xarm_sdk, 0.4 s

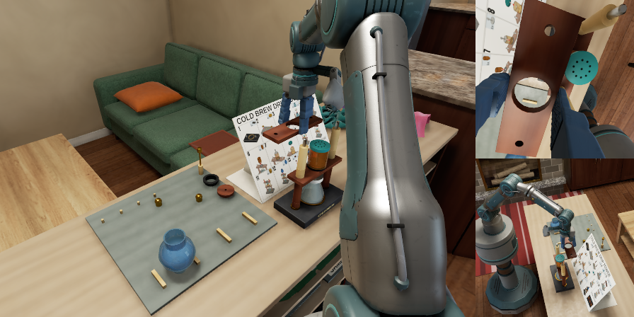R 569 -308 286, -9 -1 -100, -97 -24 9, 59. Base. Camera -33 223 713, 73 -39 -56, -47 -88 0
arm.set_servo_cartesian([569.3, -308.2, 286.1, 174.6, 0.6, -76.4])
arm.set_gripper_position(556)
base.move(0.0, 0.0, 0.0)

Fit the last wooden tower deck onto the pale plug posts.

arm.set_servo_cartesian([561.0, -373.6, 314.6, 174.5, 0.2, -76.5])
arm.set_gripper_position(475)
base.move(0.1, -0.2, 0.0)
